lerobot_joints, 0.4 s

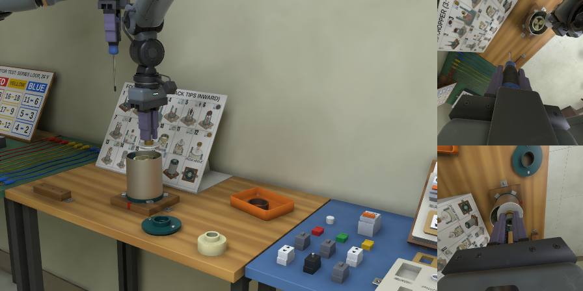R joints 101 20 -113 107 -69 4 63, 431 -77 201, 0 0 -100, -93 -37 0, 14. L joints 136 26 -115 112 -71 37 134, 425 116 433, 0 0 -100, -63 -77 0, 30. Torso joints 497. Base. Camera -109 -1184 514, 54 80 -27, 83 -56 1
{"right_j1.pos": 100.6, "right_j2.pos": 20.3, "right_j3.pos": -113.0, "right_j4.pos": 106.8, "right_j5.pos": -68.7, "right_j6.pos": 4.0, "right_j7.pos": 63.5, "right_grip.pos": 15, "left_j1.pos": 136.2, "left_j2.pos": 25.6, "left_j3.pos": -115.4, "left_j4.pos": 112.3, "left_j5.pos": -71.1, "left_j6.pos": 36.8, "left_j7.pos": 134.2, "left_grip.pos": 32, "t1.pos": 496.6, "forward.pos": 0.0, "left.pos": 0.0, "turn_left.pos": 0.0}

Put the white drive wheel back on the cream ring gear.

{"right_j1.pos": 97.4, "right_j2.pos": 13.8, "right_j3.pos": -113.1, "right_j4.pos": 100.9, "right_j5.pos": -67.5, "right_j6.pos": 3.0, "right_j7.pos": 64.4, "right_grip.pos": 0, "left_j1.pos": 136.3, "left_j2.pos": 25.7, "left_j3.pos": -115.4, "left_j4.pos": 112.3, "left_j5.pos": -71.1, "left_j6.pos": 36.8, "left_j7.pos": 134.2, "left_grip.pos": 1, "t1.pos": 496.9, "forward.pos": 0.0, "left.pos": 0.1, "turn_left.pos": 0.0}
